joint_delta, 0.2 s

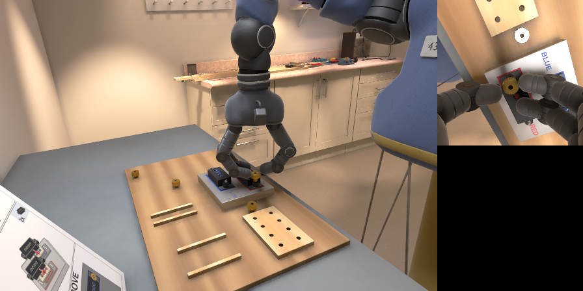R joints 121 33 -120 137 -63 9 -147, 519 -125 57, 0 0 -100, 92 -38 0, 16, tips 0 -20 158, 15 19 160, -15 18 160. Torso joints 607. Camera 749 333 319, -30 -89 -36, -94 34 -6

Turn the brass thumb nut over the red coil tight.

R502500493498506499336492t500505500i500495500m500495500
